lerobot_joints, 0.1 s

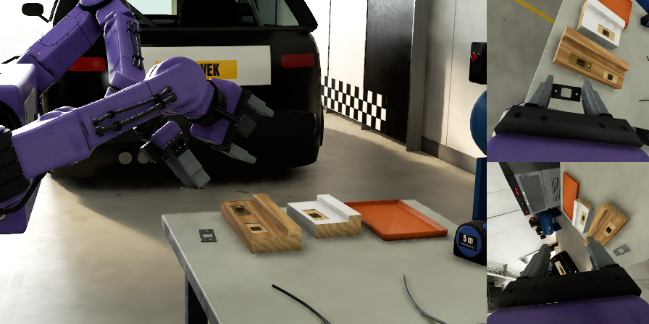R joints 132 84 65 132 83 43 94, 499 -182 1067, 66 59 -46, -39 -25 -89, 71. L joints 136 30 59 135 55 71 107, 428 50 934, 59 -9 -80, 22 -94 27, 56. Torso joints 656. Camera 267 -1461 1316, 16 96 -22, 99 -16 1
{"right_j1.pos": 131.5, "right_j2.pos": 83.9, "right_j3.pos": 65.3, "right_j4.pos": 132.0, "right_j5.pos": 83.1, "right_j6.pos": 43.5, "right_j7.pos": 94.0, "right_grip.pos": 76, "left_j1.pos": 136.0, "left_j2.pos": 29.7, "left_j3.pos": 58.8, "left_j4.pos": 135.4, "left_j5.pos": 54.9, "left_j6.pos": 71.3, "left_j7.pos": 107.1, "left_grip.pos": 59, "t1.pos": 655.5}

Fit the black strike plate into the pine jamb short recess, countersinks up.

{"right_j1.pos": 131.2, "right_j2.pos": 82.9, "right_j3.pos": 65.2, "right_j4.pos": 131.6, "right_j5.pos": 83.5, "right_j6.pos": 42.8, "right_j7.pos": 95.2, "right_grip.pos": 76, "left_j1.pos": 132.7, "left_j2.pos": 36.4, "left_j3.pos": 61.5, "left_j4.pos": 133.3, "left_j5.pos": 57.9, "left_j6.pos": 66.4, "left_j7.pos": 108.5, "left_grip.pos": 49, "t1.pos": 655.5}
